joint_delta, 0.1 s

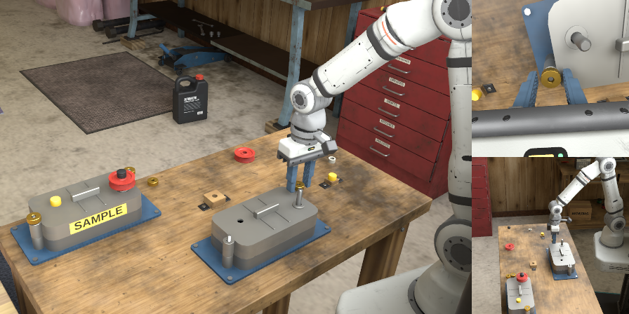R joints -20 12 126 0 42 -168, 434 133 90, 0 -1 -100, -14 99 -1, 35. Torso joints 491. Base. Camera -397 703 746, 77 -37 -51, -40 -91 6

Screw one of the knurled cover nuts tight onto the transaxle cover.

R500499499500501500487 B500500500
